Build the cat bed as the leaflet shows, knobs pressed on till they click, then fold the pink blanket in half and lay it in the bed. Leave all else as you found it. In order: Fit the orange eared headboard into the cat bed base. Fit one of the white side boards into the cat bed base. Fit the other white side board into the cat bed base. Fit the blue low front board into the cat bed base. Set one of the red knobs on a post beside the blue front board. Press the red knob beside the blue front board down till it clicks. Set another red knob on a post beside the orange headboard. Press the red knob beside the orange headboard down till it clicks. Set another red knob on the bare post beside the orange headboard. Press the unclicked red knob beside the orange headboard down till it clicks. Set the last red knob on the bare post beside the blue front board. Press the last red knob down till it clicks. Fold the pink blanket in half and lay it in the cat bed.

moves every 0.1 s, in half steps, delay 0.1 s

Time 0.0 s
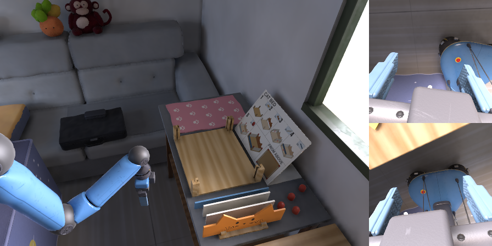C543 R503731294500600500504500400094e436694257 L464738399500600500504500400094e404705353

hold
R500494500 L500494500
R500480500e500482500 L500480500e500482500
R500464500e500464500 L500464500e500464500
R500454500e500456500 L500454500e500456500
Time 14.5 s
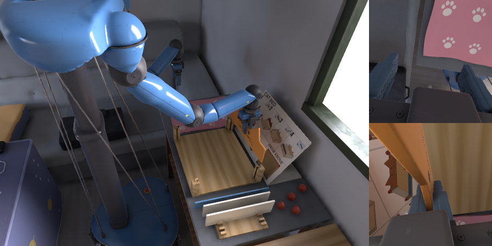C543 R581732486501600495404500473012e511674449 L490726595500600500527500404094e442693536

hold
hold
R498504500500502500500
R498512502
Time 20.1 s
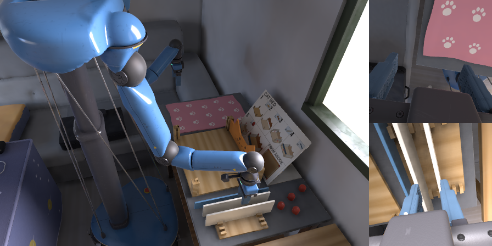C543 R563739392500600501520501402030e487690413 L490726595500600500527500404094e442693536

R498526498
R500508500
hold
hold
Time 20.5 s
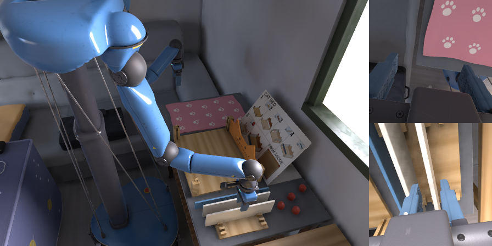C543 R563745390500600500523500403030e486690413 L490726595500600500527500404094e442693536

R500522500500498500500
R502546498
R502562498
R502568500
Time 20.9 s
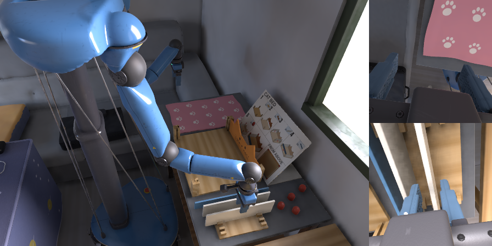C543 R563750390500600500524500403030e487690413 L490726595500600500527500404094e442693536

R500562500
R500548500
R498526500
hold
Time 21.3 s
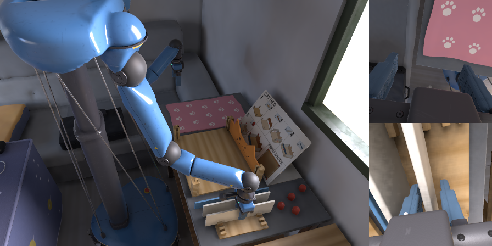C543 R564763390500600500524500403030e488690412 L490726595500600500527500404094e442693536

hold
hold
R500500500500500500470
hold
hold
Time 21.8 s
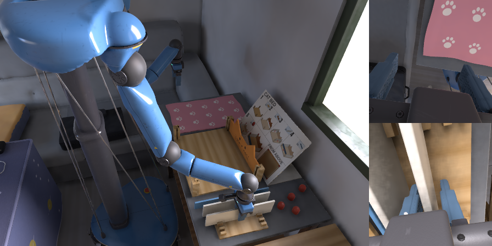C543 R563765390500600500524500403030e488690412 L490726595500600500527500404094e442693536

hold
hold
hold
hold
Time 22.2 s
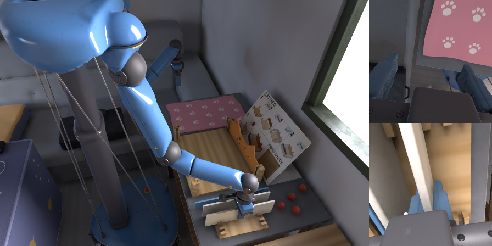C543 R563765390500600500524500403012e488690412 L490726595500600500527500404094e442693536

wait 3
R500474500
R500446500
R498420504
R494404512
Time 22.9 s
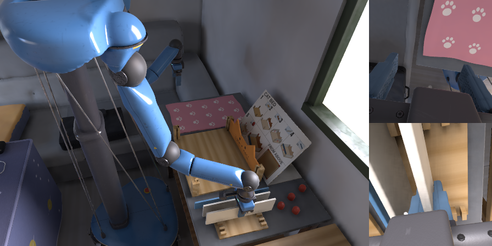C543 R563759390500600500524500403012e487690412 L490726595500600500527500404094e442693536

R485402530
R475414547
R466436569
R458458585
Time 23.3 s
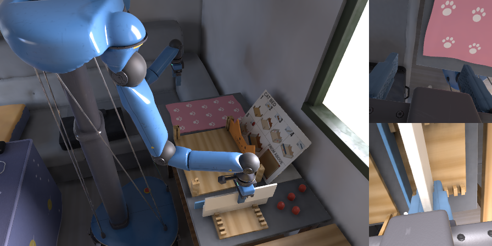C543 R560739396501600500524500403012e483691415 L490726595500600500527500404094e442693536

R453476593500498500500
R453490595
R453498597502500498500
R453500597
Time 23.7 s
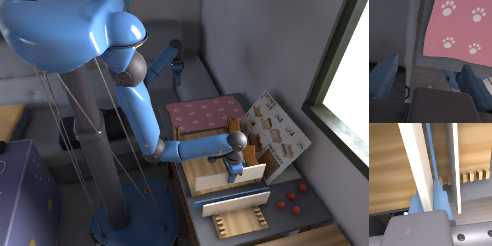C543 R551733415501600499524499403012e473693420 L490726595500600500527500404094e442693536

R455498597
R459498599502498500500
R465500603
R467500603
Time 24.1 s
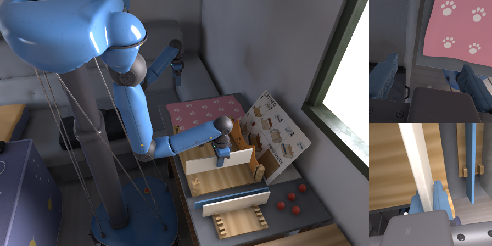C543 R541732437502600500524499403012e464694421 L490726595500600500527500404094e442693536

R471498603502500498500
R475498605
R479498607
R483498608502498500500
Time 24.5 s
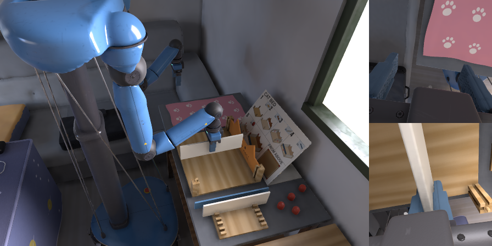C543 R535732459503600500525499403012e465694422 L490726595500600500527500404094e442693536

R489498608
R493498608
R495498610502500498500
R495498610
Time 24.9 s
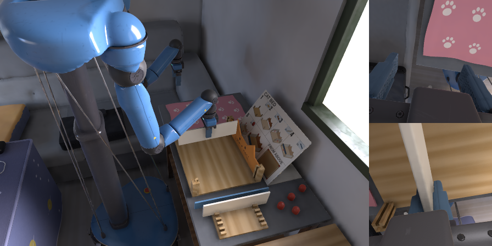C543 R532732479503600500525499403012e472693430 L490726595500600500527500404094e442693536

R495498608
R497496608502498498500
R497498606
R497504600
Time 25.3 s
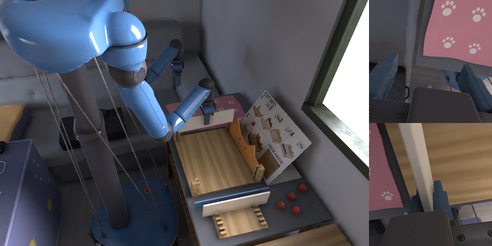C543 R532732505505600500526499403012e480689444 L490726595500600500527500404094e442693536

R498518568
R499528534
R500522512
hold
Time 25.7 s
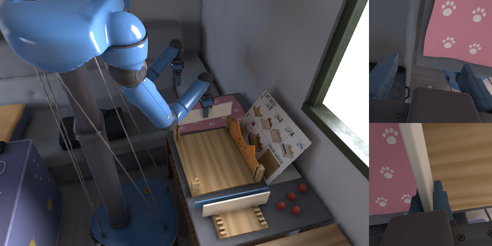C543 R531735520505600500526499403012e484685454 L490726595500600500527500404094e442693536

hold
hold
hold
hold
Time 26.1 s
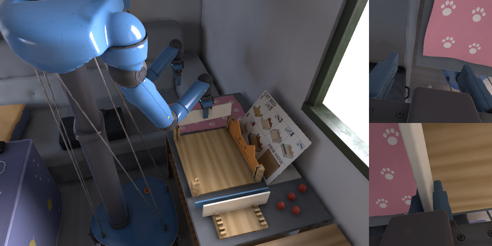C543 R531736521505600501526500403012e484684454 L490726595500600500527500404094e442693536

R500500502
hold
hold
hold
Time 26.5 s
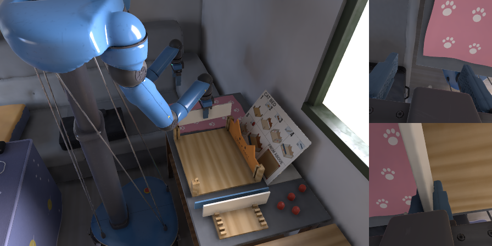C543 R531737521505600501526500403012e484684454 L490726595500600500527500404094e442693536

R500504498
R498510498
R492520498
R490528498
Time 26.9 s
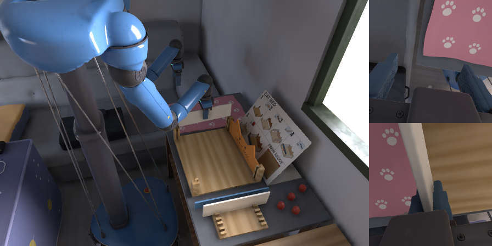C543 R531738521505600501526500403012e484684454 L490726595500600500527500404094e442693536

R494528498500500502500
R498526498500500506500
R500538500500500506500
R502554500498500506500
